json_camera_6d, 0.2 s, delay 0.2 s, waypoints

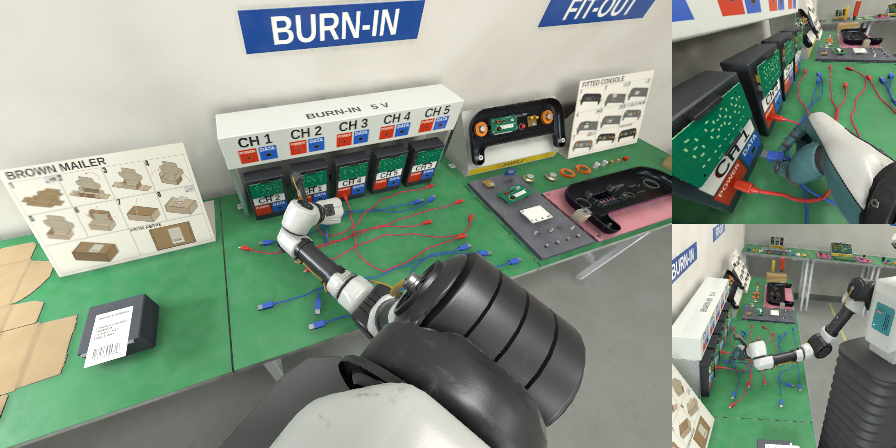R -36 -52 883, -21 3 98, 95 -23 21, 4, tips 16 33 125, 16 58 126, 7 45 63, -10 43 56, -22 42 51. Base. Head -49 49. Camera 688, 2 -65 -76
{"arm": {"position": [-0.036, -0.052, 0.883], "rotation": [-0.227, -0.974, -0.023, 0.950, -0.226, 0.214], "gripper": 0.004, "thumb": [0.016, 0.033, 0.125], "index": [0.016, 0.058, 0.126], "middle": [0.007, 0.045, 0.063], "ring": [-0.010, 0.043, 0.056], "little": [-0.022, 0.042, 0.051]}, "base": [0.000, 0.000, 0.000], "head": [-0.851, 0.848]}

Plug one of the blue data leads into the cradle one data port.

{"arm": {"position": [-0.037, -0.055, 0.887], "rotation": [-0.198, -0.978, -0.066, 0.967, -0.206, 0.148], "gripper": 0.000, "thumb": [0.017, 0.042, 0.122], "index": [0.017, 0.049, 0.123], "middle": [0.007, 0.045, 0.064], "ring": [-0.010, 0.043, 0.057], "little": [-0.021, 0.040, 0.053]}, "base": [0.000, 0.000, 0.000], "head": [-0.851, 0.849]}
